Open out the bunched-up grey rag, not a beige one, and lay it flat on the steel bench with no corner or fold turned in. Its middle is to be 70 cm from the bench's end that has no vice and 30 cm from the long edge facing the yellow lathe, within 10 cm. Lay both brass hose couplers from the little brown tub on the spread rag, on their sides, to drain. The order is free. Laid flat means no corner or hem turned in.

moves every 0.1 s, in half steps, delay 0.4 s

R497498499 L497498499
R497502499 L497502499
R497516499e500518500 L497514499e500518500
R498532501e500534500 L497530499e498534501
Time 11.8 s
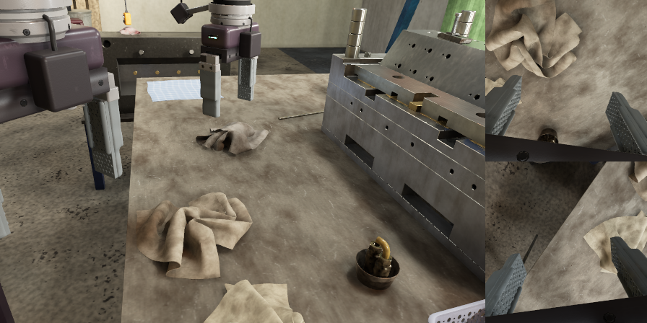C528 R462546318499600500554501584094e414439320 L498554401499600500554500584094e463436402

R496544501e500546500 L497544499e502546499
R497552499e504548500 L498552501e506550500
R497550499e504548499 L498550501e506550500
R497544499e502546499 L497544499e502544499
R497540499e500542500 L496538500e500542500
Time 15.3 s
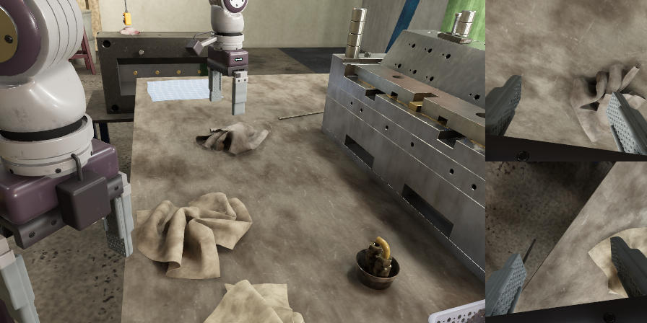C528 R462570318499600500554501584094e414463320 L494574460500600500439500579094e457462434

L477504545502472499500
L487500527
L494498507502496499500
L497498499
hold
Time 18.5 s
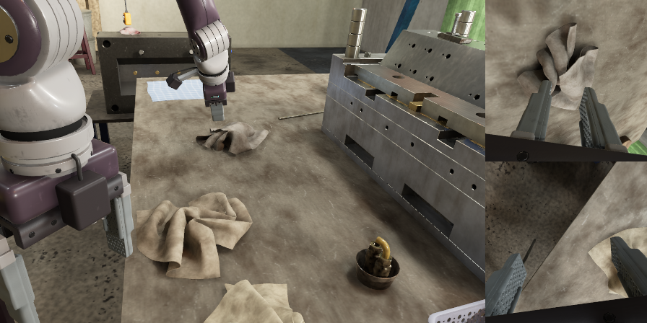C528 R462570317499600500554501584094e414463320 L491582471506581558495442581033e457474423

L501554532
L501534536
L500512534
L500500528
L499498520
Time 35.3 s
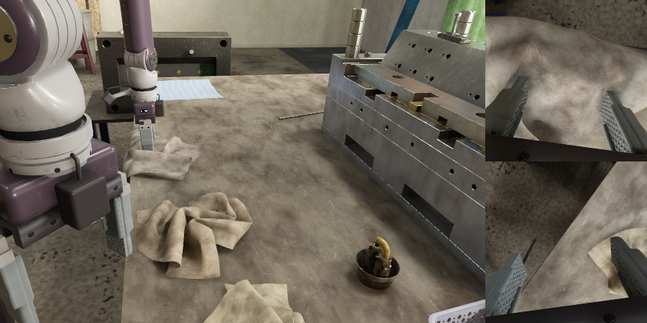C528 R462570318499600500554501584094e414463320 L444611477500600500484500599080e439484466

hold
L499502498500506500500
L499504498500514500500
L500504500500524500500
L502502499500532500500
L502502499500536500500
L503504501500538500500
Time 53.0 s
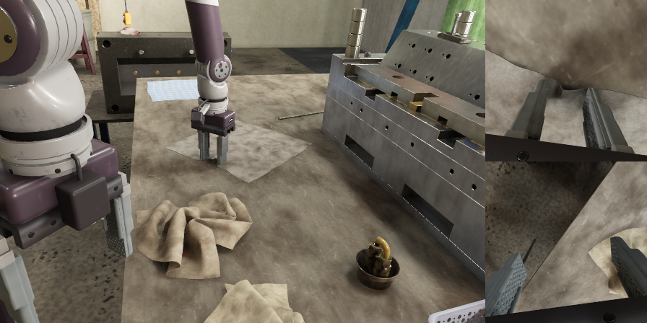C528 R462570318499600500554501584094e414463320 L489610457500600500413500549040e469486444

L497502499
hold
L497500499
L497500499500500500509
L497502499
L498502501500500500508
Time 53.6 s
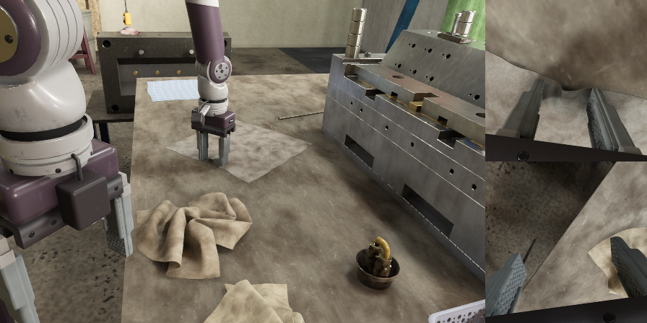C528 R462570318499600500554501584094e414463320 L489610457500600500413500549049e469486444

hold
hold
hold
L497474499
L502450495499498498497
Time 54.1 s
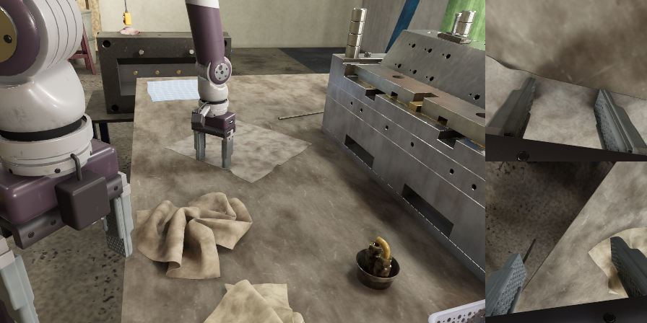C528 R462570317499600500554501584094e414463320 L489611457500600500413500550066e469487444

L524436478499492492500
L546432459496482484494
L565438445495476481500
L573446440490472480496
L574450437486472480500
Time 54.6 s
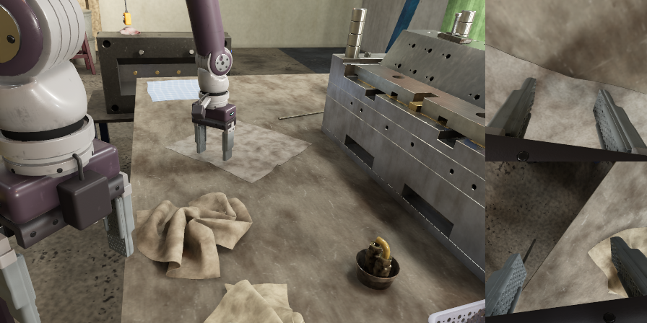C528 R462570318499600500554501584094e414463320 L491602455502600500412502547063e467479441

L574452437483472479496
L573452438481472479500
L569454439478472483497
L567458436475472486500
L565464434475474486500
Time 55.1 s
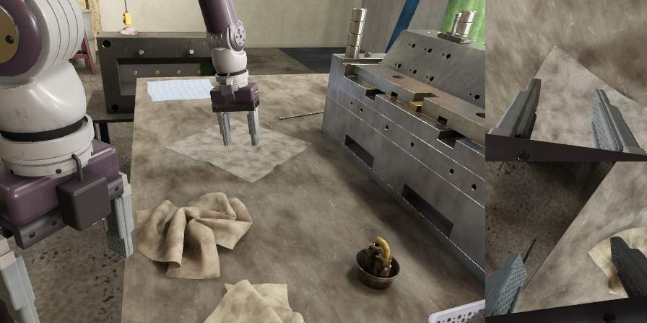C528 R462570318499600500554501584094e414463320 L510588439521598493405522523051e467470429

L561470431473474487500
L556476427470476490497
L552482422469476491500
L548488419469476493500
L544496414468478495500
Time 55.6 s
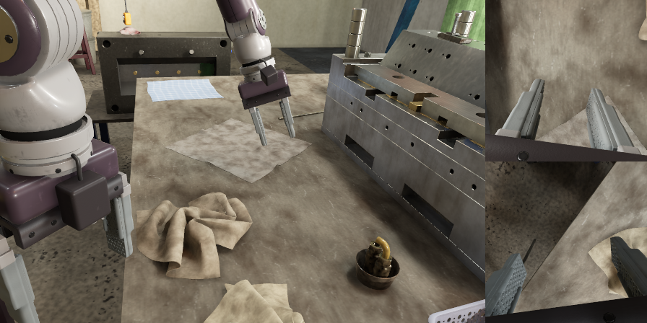C528 R462570318499600500554501584094e414463320 L528578421536591481407535493048e468468421

L541502411467482498500
L538508408465482498500
L533510408464482501500
L531512409463484504500
L532512411465486505500
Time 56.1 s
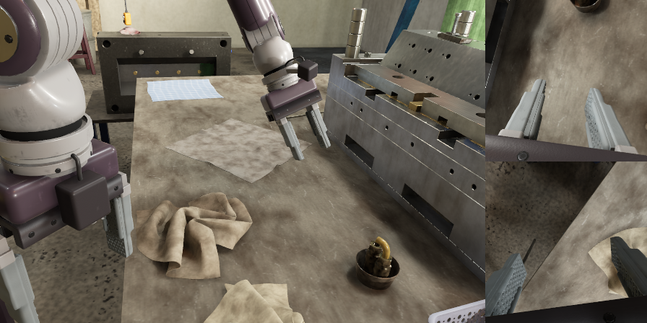C528 R462570318499600500554501584094e414463320 L541577396545581462413531462045e473473413

L531512413466486507500
L527512415467486508500
L521510432472488506500
L514506454481492505500
L507500478488496502500
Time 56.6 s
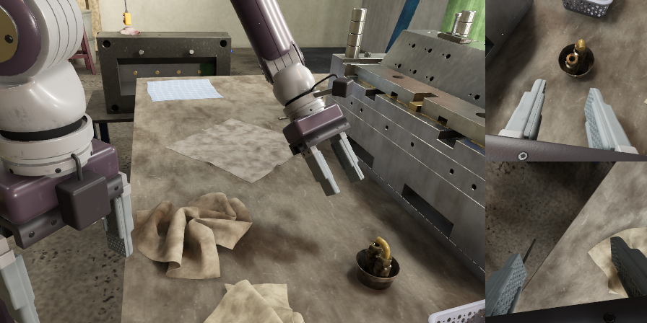C528 R462570318499600500554501584094e414463320 L550581372547569445418510444045e480484405

hold
L497498499
hold
L500502496502502499489
L517518483505508502500
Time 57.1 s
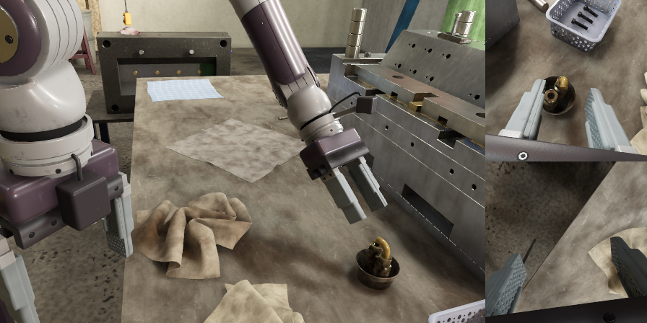C528 R462570318499600500554501584094e414463320 L553582364547564439421500439045e483490402

L533536468508516503485
L535546463506514504500
L526544467503508503500
L516536475502504499500
L509524484
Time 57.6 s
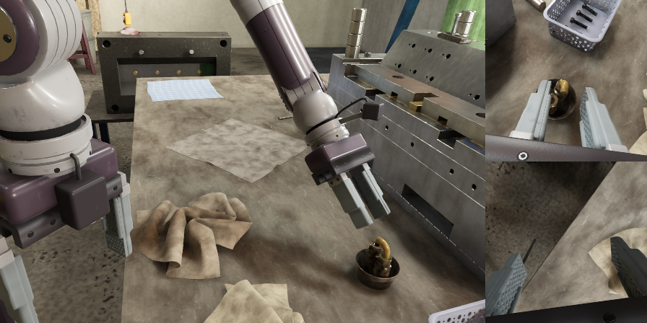C528 R462570318499600500554501584094e414463320 L556587360542567438417500444030e486496400

L503512492
hold
hold
hold
hold
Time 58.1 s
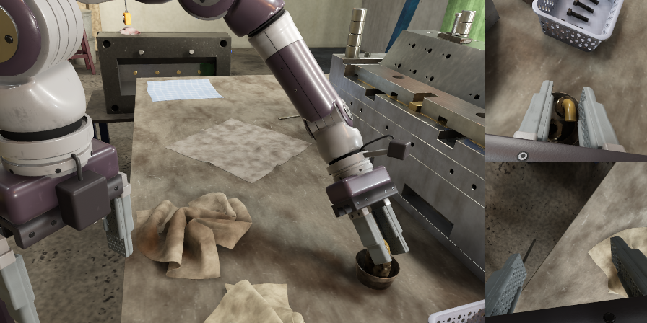C528 R462570318499600500554501584094e413463320 L561596355538568438415500448030e489507396

hold
L496496500
hold
hold
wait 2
L496500501500500500470
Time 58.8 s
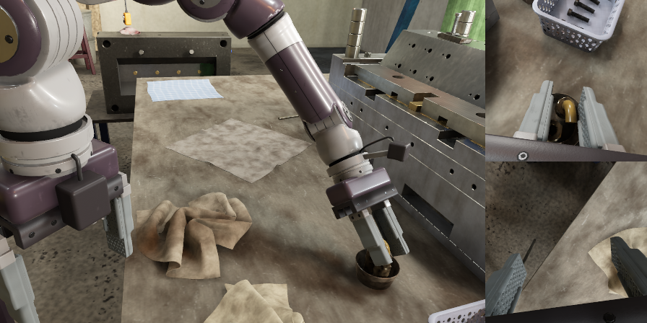C528 R462570318499600500554501584094e414463320 L561596355539568438415500448030e489507396

hold
hold
L496500500
hold
hold
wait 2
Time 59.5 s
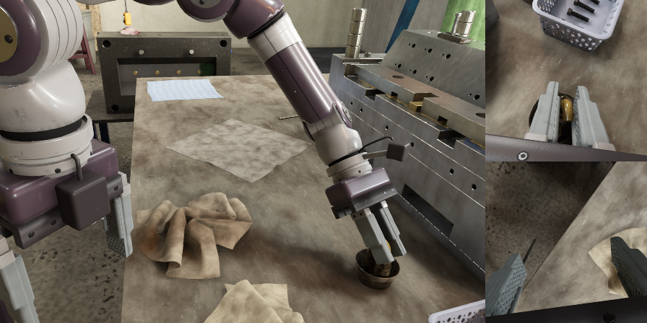C528 R462570318499600500554501584094e414463320 L561596355539568438415501448019e489507396

L496472500
L496442501
L497416510502500499500
L494412524506498498500
L489434560515496494500
L483464594525494493500
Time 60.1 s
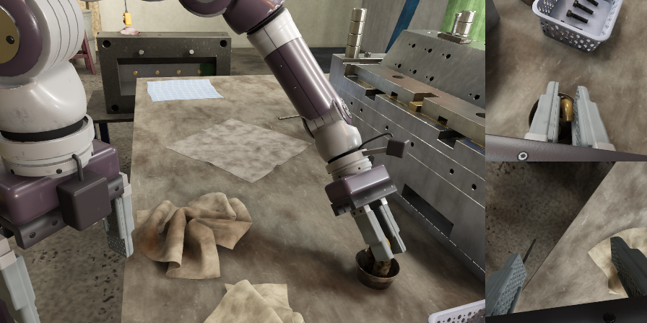C528 R462570318499600500554501584094e414463320 L560589355539568438415501447019e488502396

L481482612529494493500
L479486617532492494500
L472490618531492497500
L465492616532492499500
L458496613532494500500
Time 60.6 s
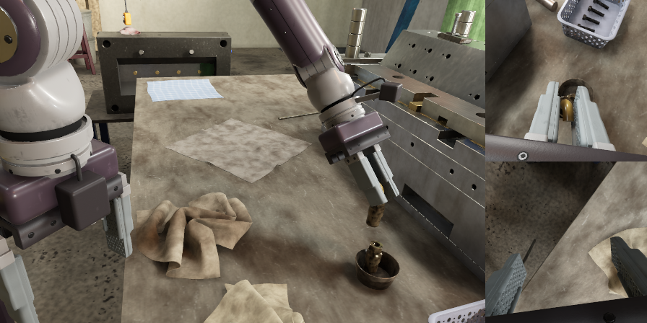C528 R462570318499600500554501584094e414463320 L558577374545575451418513445018e482485403

L448502610533494502500
L441504608534492504500
L435506604533492507500
L429510600531494509500
L423514596530494512500
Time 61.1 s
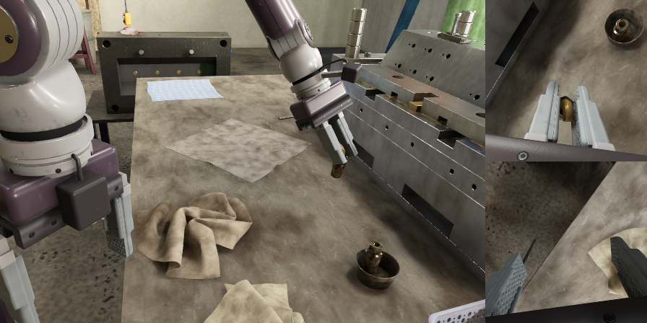C528 R462570318499600500554501584094e414463320 L550577404549584477422531446018e475475412

L421514595530492512500
L420514593528490513500
L418514594527490515500
L416516594526490518500
L416516592525488520500
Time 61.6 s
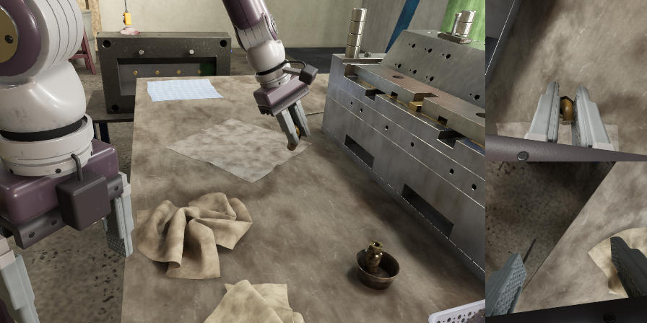C528 R462570318499600500554501584094e414463320 L530581434542591507422539451018e469470419

L417514592521488522500
L414516593520488524500
L415516591521488526500
L427520577520492529500
L440528562519498531500
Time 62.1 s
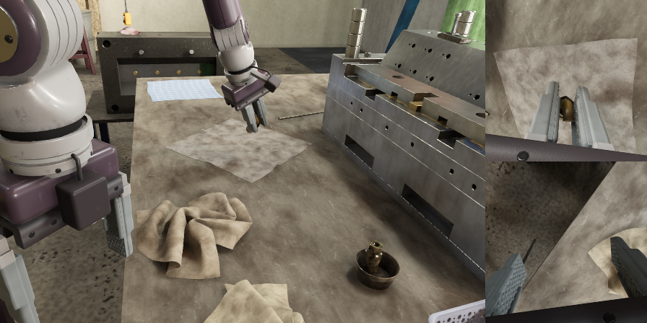C528 R462570318499600500554501584094e414463320 L510585459525593529420536452018e468468429

L460538537517508534500
L484542515515516535500
L496542501513518534500
L497542499512518532500
L497538499511516528500
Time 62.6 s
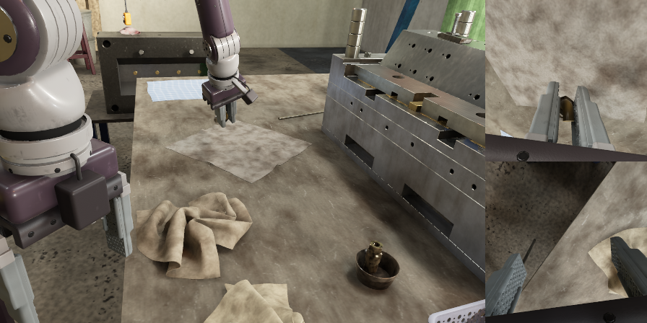C528 R462570318499600500554501584094e414463320 L495594476500590544412521457018e471476437

L497530499507514523500
L497514499503508514500
L499502498
hold
hold
